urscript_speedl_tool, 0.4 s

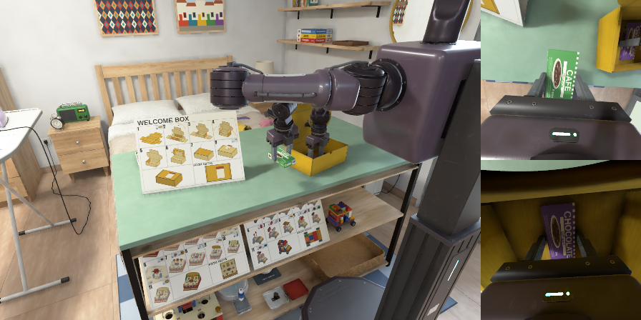R 345 591 1166, 0 100 0, 81 0 59, 64. L 149 463 945, 4 97 24, 88 -14 44, 55. Base. Camera 613, -1 45 89, 100 2 0

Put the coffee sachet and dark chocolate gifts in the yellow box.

speedl(in_tool([-0.001, 0.001, -0.139, 0.00, 0.00, 0.00]), a=5) # right
rq_move(111) # right
speedl(in_tool([0.018, 0.034, 0.013, 0.03, 0.00, 0.07]), a=5) # left
rq_move(147) # left
set_base([0.000, 0.000, 0.000])
